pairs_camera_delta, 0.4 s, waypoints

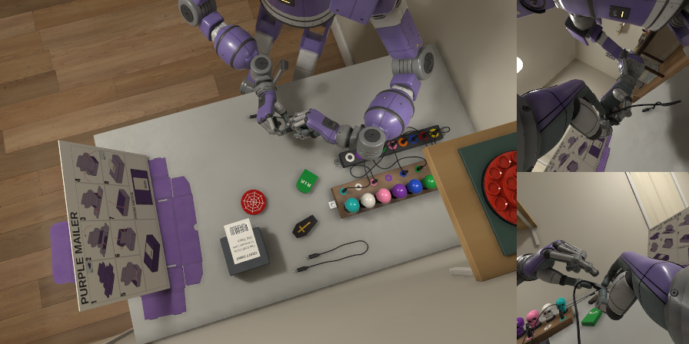R 87 -116 1128, 63 76 16, -53 57 -63, 0, tips 18 36 106, 18 56 108, 6 45 64, -10 43 57. L 103 -123 1095, -71 20 67, 56 73 38, 13, tips 15 -27 124, 15 -66 125, 7 -43 74, -10 -40 66. Base. Camera 1181, 1 -23 -97

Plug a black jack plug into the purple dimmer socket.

R: position x=+0 y=+0 z=+0 thumb thumb_x=+1 thumb_y=+8 thumb_z=-4 index index_x=+2 index_y=-9 index_z=-6 middle middle_x=+0 middle_y=+0 middle_z=+0 ring ring_x=+0 ring_y=-1 ring_z=+1 | L: position x=-8 y=-3 z=+17 rotation rx=+2.5 ry=-0.3 rz=-1.4 grip=+1 thumb thumb_x=+0 thumb_y=+0 thumb_z=+0 index index_x=+0 index_y=+0 index_z=+0 middle middle_x=+0 middle_y=+0 middle_z=+0 ring ring_x=+0 ring_y=+0 ring_z=+0 | base forward=+0 left=+0 turn_left=+0.0
